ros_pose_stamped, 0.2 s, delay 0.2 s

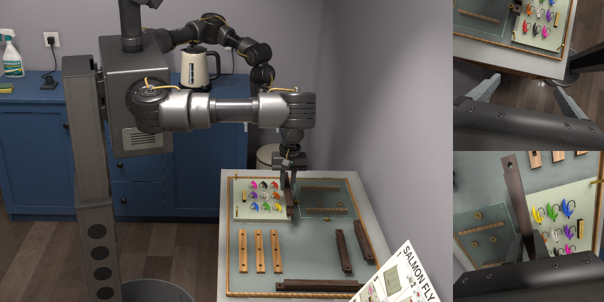R 509 -178 921, 0 -1 -100, -96 28 -1, 21. L 528 148 973, -12 -43 -90, -96 27 0, 110. Base. Camera -81 -1517 1850, 24 84 -48, 96 -26 1
right_pose: {position: {x: 0.5092, y: -0.1777, z: 0.9210}, orientation: {x: 0.599, y: -0.801, z: 0.004, w: 0.001}}
right_gripper: {position: 0.0212}
left_pose: {position: {x: 0.5278, y: 0.1485, z: 0.9726}, orientation: {x: 0.590, y: -0.775, z: 0.138, w: 0.181}}
left_gripper: {position: 0.1100}
base: {forward: 0.0000, left: 0.0000, turn_left: 0.000}

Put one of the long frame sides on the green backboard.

right_pose: {position: {x: 0.5111, y: -0.1242, z: 0.9144}, orientation: {x: 0.605, y: -0.797, z: 0.004, w: 0.001}}
right_gripper: {position: 0.0000}
left_pose: {position: {x: 0.5276, y: 0.1482, z: 0.9725}, orientation: {x: 0.590, y: -0.775, z: 0.138, w: 0.181}}
